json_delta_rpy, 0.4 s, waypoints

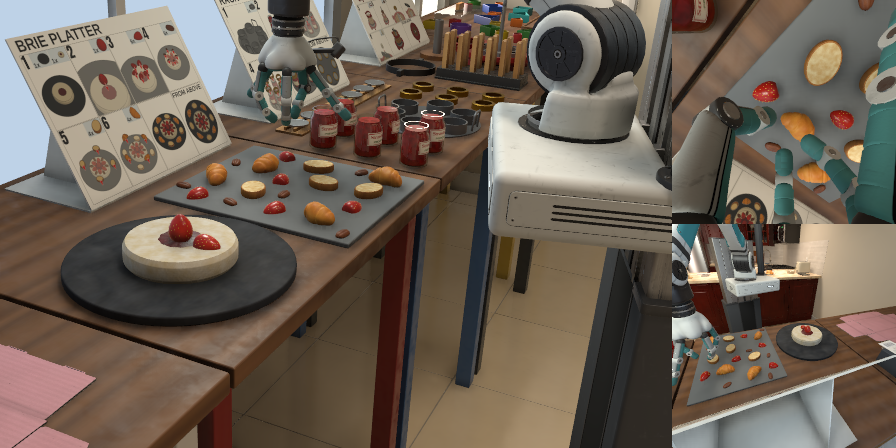R 534 -370 966, 0 1 -100, 41 91 1, 34, tips 0 -25 147, 111 -36 131, 15 20 146, -14 20 147, -113 -37 129. Camera 211 1123 1413, 13 -91 -40, -99 -16 4

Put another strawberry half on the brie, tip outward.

{"arm": {"position": {"x": -0.2, "y": -25.3, "z": -9.8}, "rotation": {"roll": -0.7, "pitch": 0.1, "yaw": -3.5}, "grip": 0.22, "thumb": {"thumb_x": 0.0, "thumb_y": -0.6, "thumb_z": 0.0}, "index": {"index_x": 2.8, "index_y": -1.0, "index_z": -3.0}, "middle": {"middle_x": 0.1, "middle_y": 0.0, "middle_z": 0.0}, "ring": {"ring_x": 0.8, "ring_y": -0.8, "ring_z": 0.0}, "little": {"little_x": -0.1, "little_y": 0.1, "little_z": -0.1}}}
